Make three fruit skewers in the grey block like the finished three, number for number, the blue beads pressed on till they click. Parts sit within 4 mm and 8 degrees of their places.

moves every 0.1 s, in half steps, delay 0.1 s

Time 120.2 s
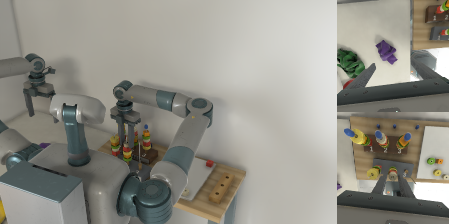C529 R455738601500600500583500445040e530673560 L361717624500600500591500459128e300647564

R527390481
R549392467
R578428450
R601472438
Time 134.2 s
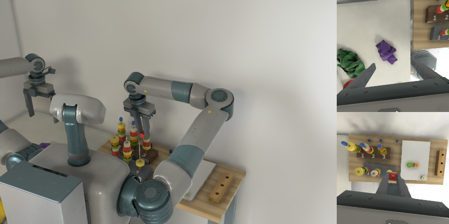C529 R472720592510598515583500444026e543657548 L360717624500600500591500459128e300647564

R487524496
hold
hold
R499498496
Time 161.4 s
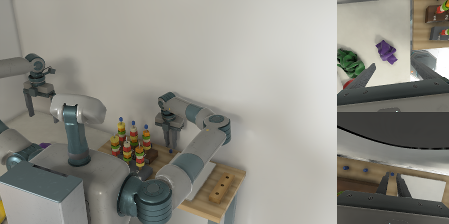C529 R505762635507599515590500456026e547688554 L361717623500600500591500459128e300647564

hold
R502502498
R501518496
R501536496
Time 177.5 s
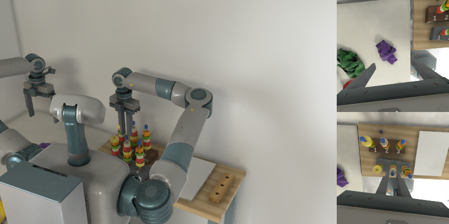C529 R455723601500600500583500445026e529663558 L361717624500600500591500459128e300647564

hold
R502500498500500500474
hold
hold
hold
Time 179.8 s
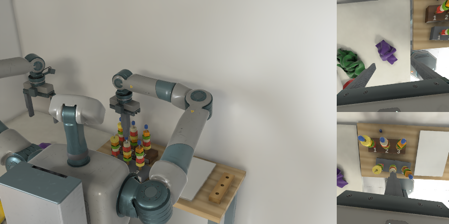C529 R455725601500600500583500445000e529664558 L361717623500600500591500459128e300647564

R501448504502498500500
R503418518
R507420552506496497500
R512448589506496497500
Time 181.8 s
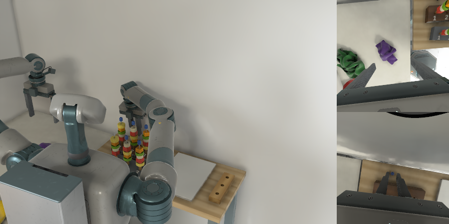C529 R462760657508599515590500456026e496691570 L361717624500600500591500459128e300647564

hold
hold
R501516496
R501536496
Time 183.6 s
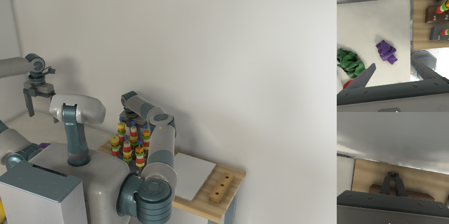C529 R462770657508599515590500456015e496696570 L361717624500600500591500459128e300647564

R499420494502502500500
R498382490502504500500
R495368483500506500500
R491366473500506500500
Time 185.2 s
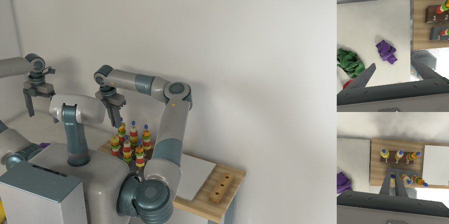C529 R442722613510598515584500445015e510658562 L361717623500600500591500459128e300647564

hold
hold
hold
hold
R499506496
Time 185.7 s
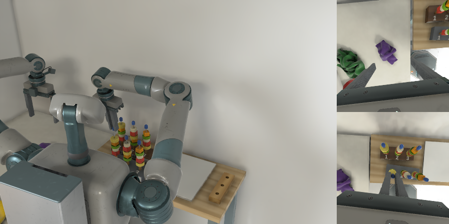C529 R441723611510598515584500445015e510658562 L361717624500600500591500459128e300647564

R499514496
R499520496
R500520498
R502518498
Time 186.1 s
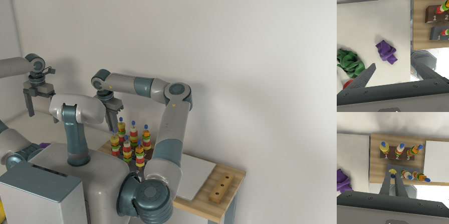C529 R441726611510598515584500445015e510660562 L361717624500600500591500459128e300647564

R502516498
R502512498
R502510498
hold
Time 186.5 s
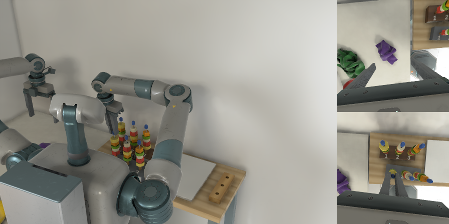C529 R441728611510598515584500445015e510661563 L361717623500600500591500459128e300647564

hold
hold
R502502498500500500511
R502498498498502502500
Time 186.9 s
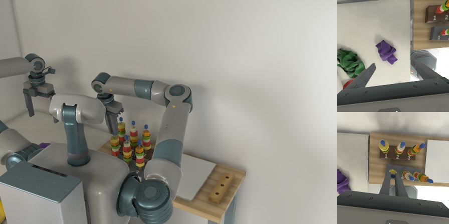C529 R441728611510598515584500445026e510661563 L361717623500600500591500459128e300647564

R499482496495500505500
R499466496489500508500
R501462496484500511500
R501470496482500513500
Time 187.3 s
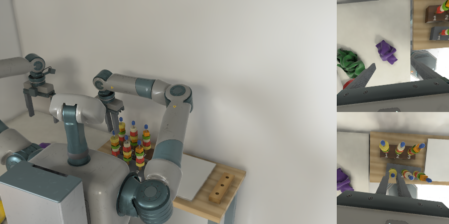C529 R441725611506599509583500445026e511661563 L361717623500600500591500459128e300647564

R501484496482500511500
R501496496487500508500
R501500496493500505500
hold
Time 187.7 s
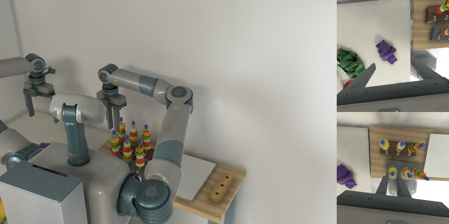C529 R441723611501600501583500445026e511664563 L361717624500600500591500459128e300647564

hold
hold
R502500498500500500474
hold
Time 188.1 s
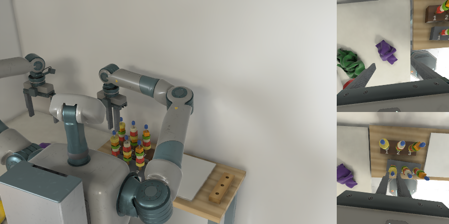C529 R441723611500600501583500445006e512664563 L361717623500600500591500459128e300647564

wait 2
R501500496
R501508496
R502512498
R502514498
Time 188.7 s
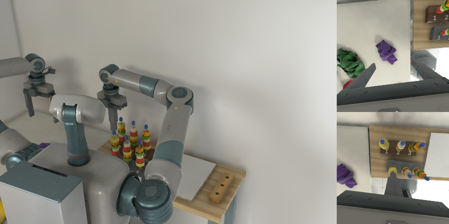C529 R441724611500600500583500445000e512665563 L361717623500600500591500459128e300647564

R502512498
R502516498
R502520498
R502522498
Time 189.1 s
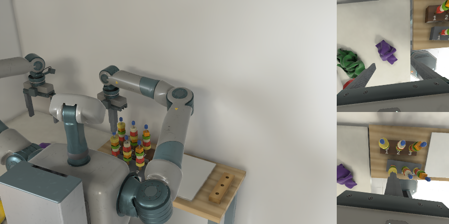C529 R441725611500600501583501445000e512665564 L361717623500600500591500459128e300647564

R502526498
R502530498
R502534498
hold
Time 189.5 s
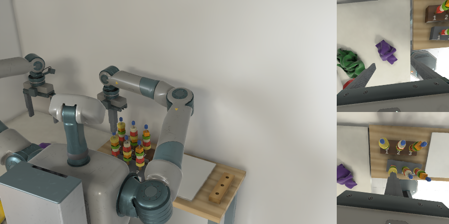C529 R441725611500600501583501445000e512665564 L361717623500600500591500459128e300647564

hold
R502522500
R504510499
R502498498
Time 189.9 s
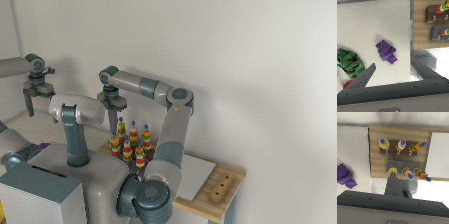C529 R441725611500600501583501445000e512665564 L361717623500600500591500459128e300647564

R501484496
R501458496
R501428492
R495410481
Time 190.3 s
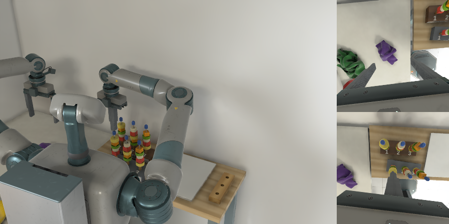C529 R441720611500600500583500445000e511662563 L361717624500600500591500459128e300647564

R488406468500500500540
R482420454500500500540
R478438445500500500540
R480460447500500500530
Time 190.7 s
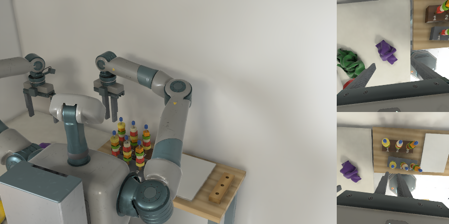C529 R437705603500600501583500445054e510654560 L361717624500600500591500459128e300647564

R484474456e494476491
R491486473
hold
hold
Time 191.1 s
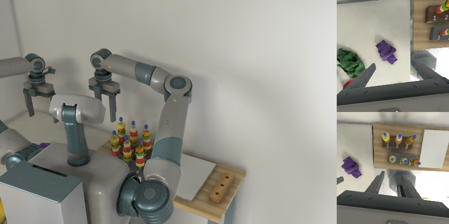C529 R436703599500600501583500445060e509650558 L361717623500600500591500459128e300647564

R502498498
hold
hold
hold
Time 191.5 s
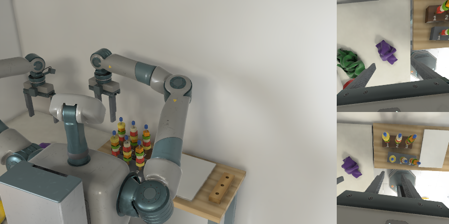C529 R436702599500600500583500445060e509650558 L361717624500600500591500459128e300647564

hold
hold
hold
hold
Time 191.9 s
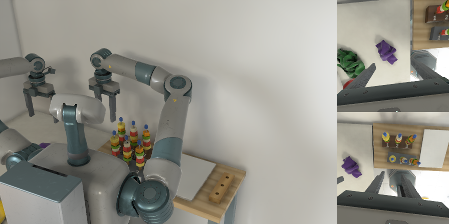C529 R436702599500600500583500445060e509650558 L361717624500600500591500459128e300647564

hold
hold
hold
hold
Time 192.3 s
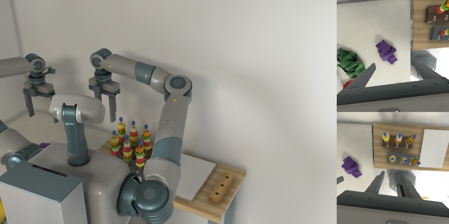C529 R436702599500600500583500445060e509650558 L361717624500600500591500459128e300647564

done
